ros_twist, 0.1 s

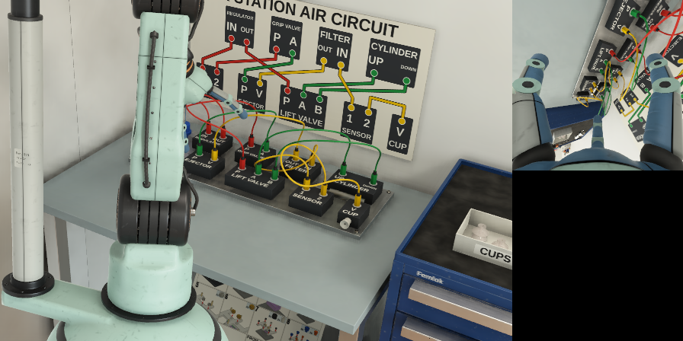R 379 61 232, 43 -22 -88, 84 -27 48, 142, tips 0 -83 146, 71 41 147, -71 41 147. Base. Camera -994 -445 934, 84 24 -49, 30 -95 6

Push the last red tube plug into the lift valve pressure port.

twist: {linear: {x: -0.021, y: 0.005, z: 0.022}, angular: {x: 0.07, y: 0.11, z: 0.08}}
gripper: {position: 0.142}
thumb: {thumb_x: 0.000, thumb_y: 0.000, thumb_z: 0.000}
index: {index_x: 0.000, index_y: 0.000, index_z: 0.000}
middle: {middle_x: 0.000, middle_y: 0.000, middle_z: 0.000}
cmd_vel: {linear: {x: 0.000, y: 0.000}, angular: {z: 0.00}}
